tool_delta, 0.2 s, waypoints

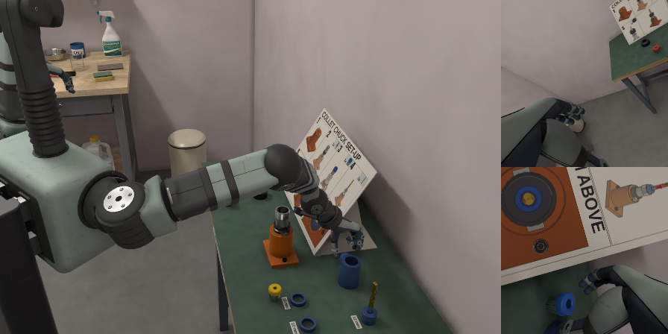R 264 835 962, 14 96 -24, 87 0 49, 51, tips 13 7 105, 20 71 105, 5 70 106, -8 34 55. L -567 523 1284, 0 100 0, -63 0 -77, 81, tips 13 10 103, 18 -89 104, 3 -89 105, -11 -90 102. Base. Camera 895, 0 51 86, 100 -1 0

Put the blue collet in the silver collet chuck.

R506500515500500500491t500504500i500495500m500495500r500500500 L500499500 B500500500
